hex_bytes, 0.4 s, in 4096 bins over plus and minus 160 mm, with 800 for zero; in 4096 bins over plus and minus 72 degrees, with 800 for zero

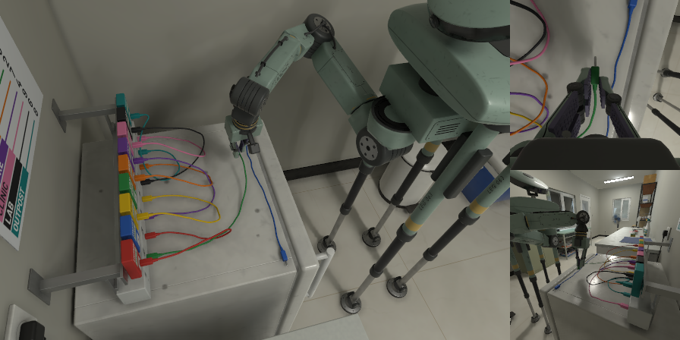R -12 748 672, -10 97 24, 92 0 39, 11. Base. Camera 821, 4 78 62, 100 -5 0

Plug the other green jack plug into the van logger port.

62A6CD6208D88074D2FFB800800800
